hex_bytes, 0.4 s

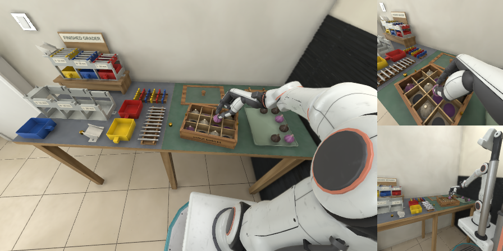R 154 493 483, -56 83 -6, -20 -7 98, 0, tips 22 52 176, 23 79 178, 9 64 89, -14 61 79, -31 60 72. Base. Camera 614, 0 77 64, 100 0 0

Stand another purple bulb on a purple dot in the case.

6BA7E39BB82186281EFFF800800800800800800800800800800800800800800800800800800
